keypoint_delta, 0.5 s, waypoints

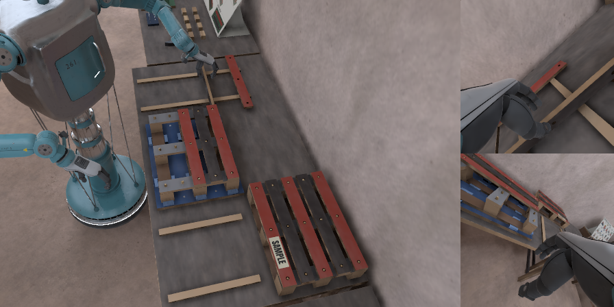R -418 1097 735, 0 100 1, 98 0 -18, 70, tips 15 4 125, 21 89 126, 4 89 125. L -56 1148 1388, 2 100 -5, -98 1 -21, 38, tips 15 -20 124, 21 -73 125, 4 -73 125. Base. Camera 1245, 4 78 63, 100 -5 0

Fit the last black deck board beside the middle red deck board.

R500500500505500499496500501t500500500i500500500m500500500 L500519501507499503494499500t500494500i500505500m500504500 B500500500
